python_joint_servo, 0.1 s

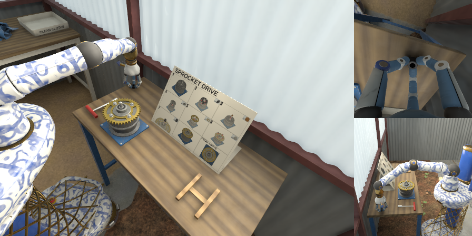R joints -132 -81 -124 54 -61 69 46, 617 -271 20, 0 0 -100, 66 -75 0, 17, tips 0 -17 146, 14 8 146, -14 8 146. Torso joints 576. Base. Camera -305 -621 756, 69 6 -72, 15 -99 7
arm.servo_j([-2.309, -1.411, -2.170, 0.940, -1.057, 1.203, 0.806])
arm.gripper.move(0.017)
arm.move_thumb(0.000, -0.017, 0.146)
arm.move_index(0.014, 0.008, 0.146)
arm.move_middle(-0.014, 0.008, 0.146)
torso.move(0.576)
base.move(0.000, 0.000, 0.000)

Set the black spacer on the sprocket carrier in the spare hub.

arm.gripper.move(0.002)
arm.move_thumb(0.000, -0.011, 0.145)
arm.move_index(0.008, 0.005, 0.143)
arm.move_middle(-0.008, 0.004, 0.143)
